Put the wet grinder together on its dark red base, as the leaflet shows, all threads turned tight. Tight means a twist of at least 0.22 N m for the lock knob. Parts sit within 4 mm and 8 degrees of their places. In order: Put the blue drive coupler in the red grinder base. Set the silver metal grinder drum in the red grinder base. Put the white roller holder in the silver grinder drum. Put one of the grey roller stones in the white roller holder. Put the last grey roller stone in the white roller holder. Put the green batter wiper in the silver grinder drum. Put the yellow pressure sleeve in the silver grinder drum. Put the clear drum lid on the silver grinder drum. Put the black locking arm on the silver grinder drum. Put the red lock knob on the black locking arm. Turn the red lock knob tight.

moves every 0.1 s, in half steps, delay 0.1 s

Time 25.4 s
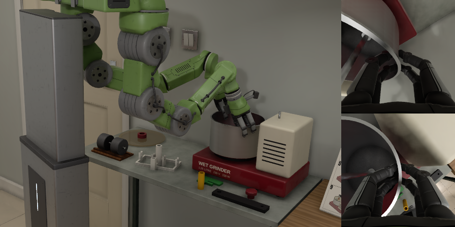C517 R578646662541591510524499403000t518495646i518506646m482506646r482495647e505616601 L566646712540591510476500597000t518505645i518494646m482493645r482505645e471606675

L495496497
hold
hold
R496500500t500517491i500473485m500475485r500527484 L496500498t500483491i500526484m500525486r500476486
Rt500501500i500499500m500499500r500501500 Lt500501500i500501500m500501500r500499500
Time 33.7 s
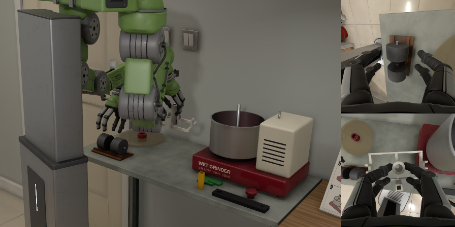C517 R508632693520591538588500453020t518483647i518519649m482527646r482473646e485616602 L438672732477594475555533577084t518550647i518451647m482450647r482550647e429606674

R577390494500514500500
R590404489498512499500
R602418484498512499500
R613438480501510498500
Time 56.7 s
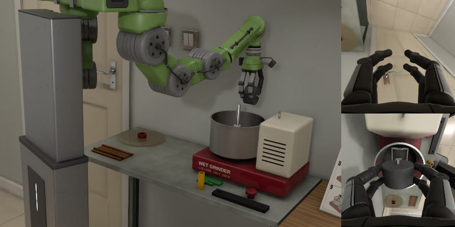C517 R582615681504600500447502416064t518459646i518540646m482540646r482459646e530577627 L389601774488591541410473535026t519521647i518479647m482479647r482521647e411594692

R498576495498502499500
R497566496
R497560496
R497550496
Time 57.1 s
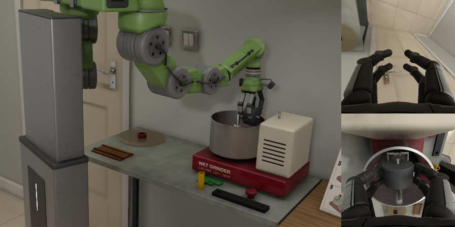C517 R583635680504600497443499418064t518459646i518540646m482540646r482459646e530589626 L388601774488591541410473535026t519521647i518479647m482479647r482521647e411594692

R497538496
R499518497
R499504497
hold
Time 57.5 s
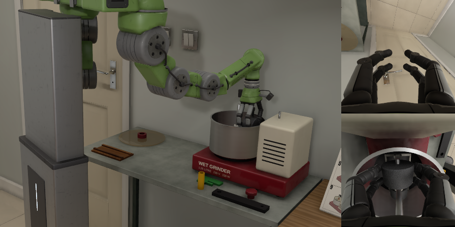C517 R583644680504600497443499418064t518459646i518540646m482540646r482459646e529593625 L389601774488591541410473535026t519521647i518479647m482479647r482521647e411594692

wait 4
R497494496
hold
hold
hold
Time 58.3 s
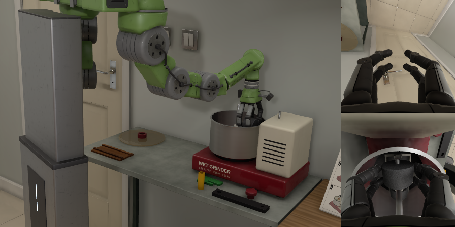C517 R583644680504600497443500418064t518459646i518540646m482540646r482459646e529594625 L388601774488591541410473535026t519521647i518479647m482479647r482521647e411594692

R496498496
R496500496
R497506496
R497510496
R497512496
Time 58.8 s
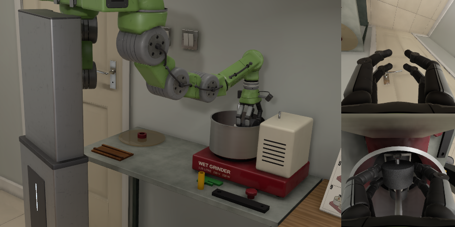C517 R582646680504600497443500418064t518459646i518540646m482540646r482459646e528594625 L388601774488591541410473535026t519521647i518479647m482479647r482521647e411594692

R499516497
R499526497
R497536496
R498534495
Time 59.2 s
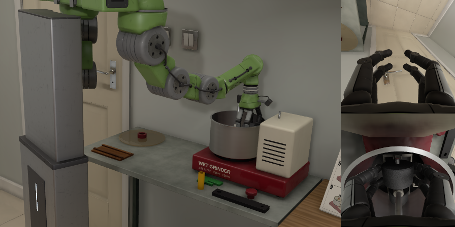C517 R582651680504600497443500418064t518459646i518540646m482540646r482459646e528596624 L388601774488591541410473535026t519521647i518479647m482479647r482521647e411594692

R500526496
R500518496500502500500
R500512496500504500500
hold
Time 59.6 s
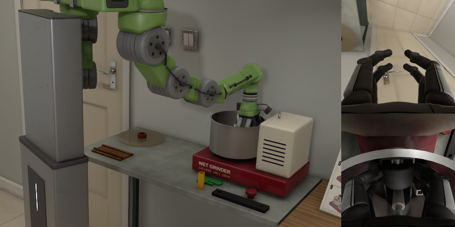C517 R582658680503600497443499418064t518459646i518540646m482540646r482459646e528598624 L388601774488591541410473535026t519521647i518479647m482479647r482521647e411594692

hold
R497498496
hold
R497500496t500529493i500457487m500457486r500543486 L503498495
Rt500510499i500485498m500484498r500516498 L522500491
